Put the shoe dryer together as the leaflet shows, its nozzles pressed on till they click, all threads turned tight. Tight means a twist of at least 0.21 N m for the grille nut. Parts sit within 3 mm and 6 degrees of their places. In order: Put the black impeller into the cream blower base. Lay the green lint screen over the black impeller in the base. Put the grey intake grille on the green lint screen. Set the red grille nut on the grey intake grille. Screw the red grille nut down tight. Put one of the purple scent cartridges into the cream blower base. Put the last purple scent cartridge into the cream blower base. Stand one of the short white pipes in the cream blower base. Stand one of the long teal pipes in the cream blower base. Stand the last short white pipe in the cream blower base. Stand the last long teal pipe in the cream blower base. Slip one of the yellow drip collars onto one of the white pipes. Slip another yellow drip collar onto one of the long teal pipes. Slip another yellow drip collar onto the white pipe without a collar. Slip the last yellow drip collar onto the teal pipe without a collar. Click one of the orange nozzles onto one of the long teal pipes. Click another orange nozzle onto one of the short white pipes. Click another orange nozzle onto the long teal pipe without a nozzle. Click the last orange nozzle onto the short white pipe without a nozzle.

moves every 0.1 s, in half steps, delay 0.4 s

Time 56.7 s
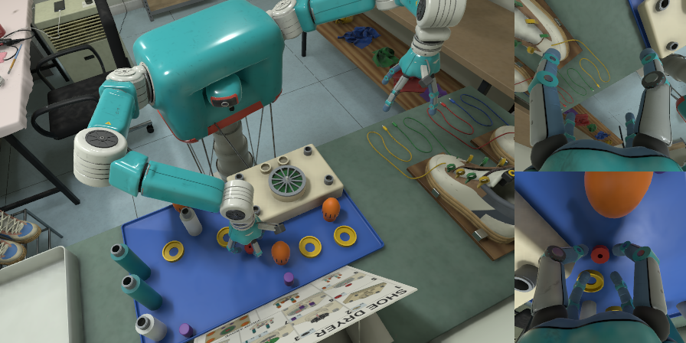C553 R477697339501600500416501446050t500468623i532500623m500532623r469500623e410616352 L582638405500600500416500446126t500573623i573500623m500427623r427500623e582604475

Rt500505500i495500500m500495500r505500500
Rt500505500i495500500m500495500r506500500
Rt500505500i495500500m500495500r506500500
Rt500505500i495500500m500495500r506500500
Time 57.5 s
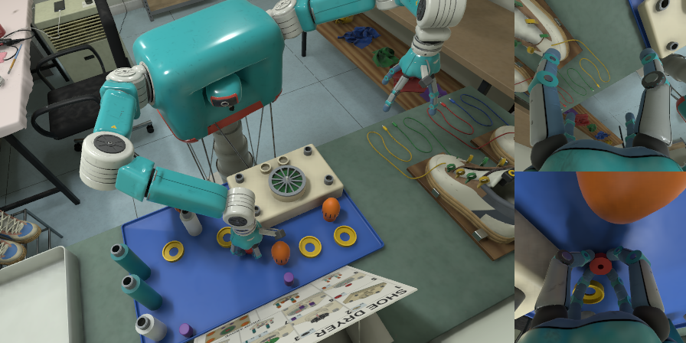C553 R477704339501600500416500446027t500481623i521500624m500521624r480500624e412619351 L582638405500600500416500446126t500573623i573500623m500427623r427500623e582604475

R505434507500498500500
R511412517500492500500m500481490
R520404531500488500500
R532410546500484500500
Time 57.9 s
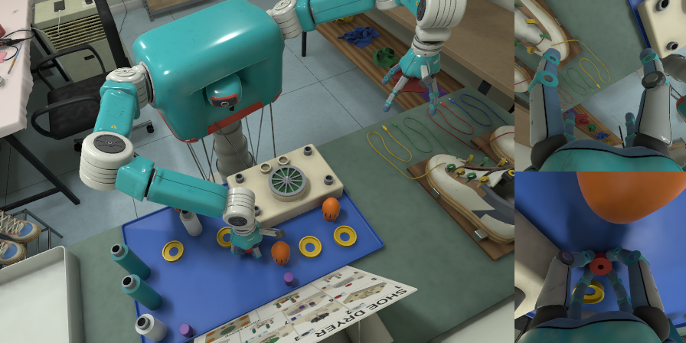C553 R477703339500600500416500446024t500482623i519500623m500520623r481500623e411617351 L582638405500600500416500446126t500573623i573500623m500427623r427500623e582604475

R541420558500480500500
R547436568500474500500
R553450576500470500500e549472524
R556462582500470500500e556476527
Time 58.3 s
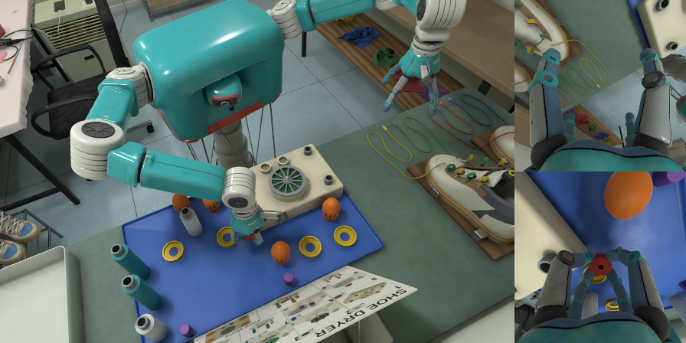C553 R479687342501600499419500442024t500482623i519500623m500519623r482500623e411610353 L582637405500600500416500446126t500573623i573500623m500427623r427500623e582604475

R558470583500470500500
R558484583500470500500
R553502576500472500500
R537522554500480500500
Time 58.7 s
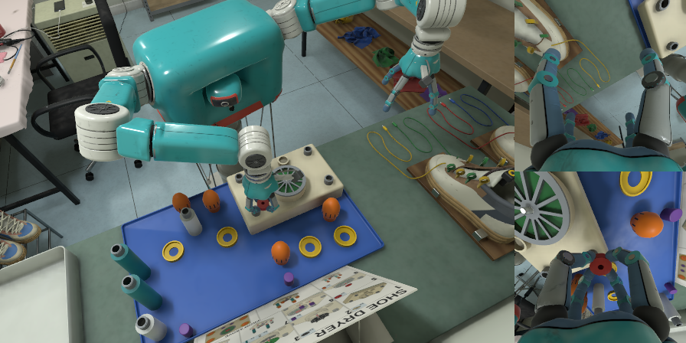C553 R490672357501600500431500427024t500482623i519500623m500519623r482500623e418602358 L582638405500600500416500446126t500573623i573500623m500427623r427500623e582604475

R520534531500488500500
R507522513
hold
R499498502
